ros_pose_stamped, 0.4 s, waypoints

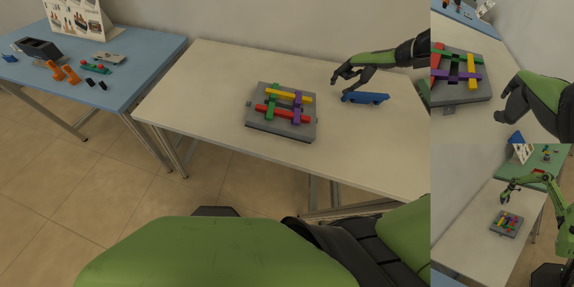R 558 -430 943, 3 7 -100, 84 55 6, 19, tips 15 23 124, 15 71 125, 7 43 74, -10 40 66. Base. Camera 118 1 1272, 51 1 -86, 2 -100 0
pose: {position: {x: 0.5583, y: -0.4300, z: 0.9431}, orientation: {x: -0.475, y: -0.879, z: -0.037, w: 0.002}}
gripper: {position: 0.0192}
thumb: {thumb_x: 0.0150, thumb_y: 0.0230, thumb_z: 0.1240}
index: {index_x: 0.0149, index_y: 0.0714, index_z: 0.1252}
middle: {middle_x: 0.0067, middle_y: 0.0431, middle_z: 0.0741}
ring: {ring_x: -0.0100, ring_y: 0.0399, ring_z: 0.0662}
base: {forward: 0.0000, left: 0.0000, turn_left: 0.000}

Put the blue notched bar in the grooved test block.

pose: {position: {x: 0.5803, y: -0.5427, z: 0.9403}, orientation: {x: -0.674, y: -0.738, z: -0.032, w: 0.030}}
gripper: {position: 0.0191}
thumb: {thumb_x: 0.0149, thumb_y: 0.0226, thumb_z: 0.1240}
index: {index_x: 0.0147, index_y: 0.0711, index_z: 0.1251}
middle: {middle_x: 0.0066, middle_y: 0.0432, middle_z: 0.0743}
ring: {ring_x: -0.0100, ring_y: 0.0399, ring_z: 0.0663}
